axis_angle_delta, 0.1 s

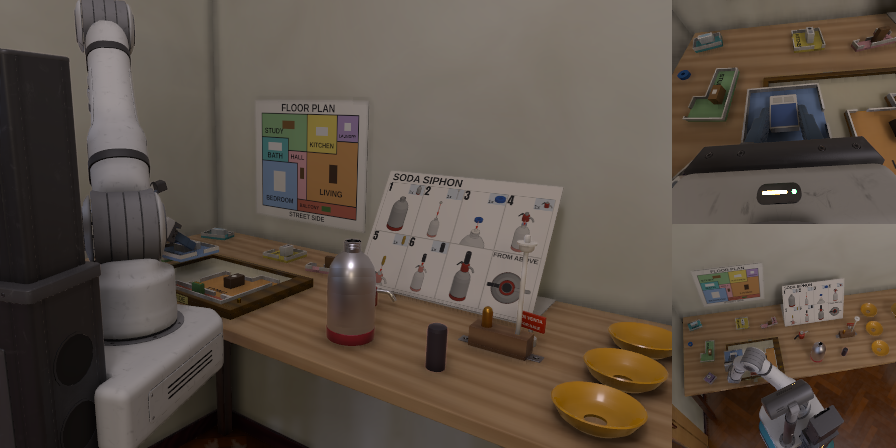R 525 184 84, 77 -28 -57, -34 -94 0, 40. Base. Camera -633 -531 422, 94 26 -21, 27 -96 2

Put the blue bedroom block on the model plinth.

position: -5.0 0.0 -0.5; rotation: -0.16 0.04 -0.99 0.4; gripper: 0.1
base: 0.0 0.0 0.0
